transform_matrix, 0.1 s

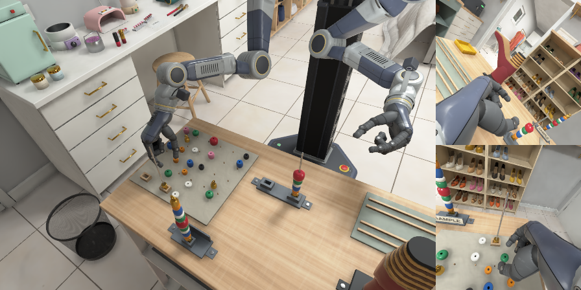R 663 -222 76, 12 35 -93, 94 -33 0, 20, tips 15 22 124, 15 72 125, 6 43 75, -10 40 66, -21 39 60. L 445 235 172, 78 -60 -18, -61 -79 0, 21, tips 15 -21 125, 15 -72 125, 6 -44 74, -10 -40 66, -22 -39 60. Base. Camera 992 237 652, -55 -45 -71, -55 83 -9
right matrix: 0.312 0.942 0.121 0.663 0.873 -0.335 0.354 -0.222 0.374 -0.004 -0.927 0.076; gripper: 0.020; thumb: 0.015 0.022 0.124; index: 0.015 0.072 0.125; middle: 0.006 0.043 0.075; ring: -0.010 0.040 0.066; little: -0.021 0.039 0.060
left matrix: 0.142 -0.607 0.782 0.445 -0.105 -0.795 -0.598 0.235 0.984 0.002 -0.177 0.172; gripper: 0.021; thumb: 0.015 -0.021 0.125; index: 0.015 -0.072 0.125; middle: 0.006 -0.044 0.074; ring: -0.010 -0.040 0.066; little: -0.022 -0.039 0.060
base: 0.000 0.000 0.000

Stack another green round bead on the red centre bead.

right matrix: 0.312 0.942 0.124 0.666 0.873 -0.336 0.353 -0.233 0.374 -0.002 -0.927 0.058; gripper: 0.021; middle: 0.006 0.043 0.074; ring: -0.011 0.040 0.066
left matrix: 0.143 -0.607 0.782 0.446 -0.105 -0.795 -0.598 0.234 0.984 0.003 -0.177 0.172; little: -0.021 -0.039 0.060
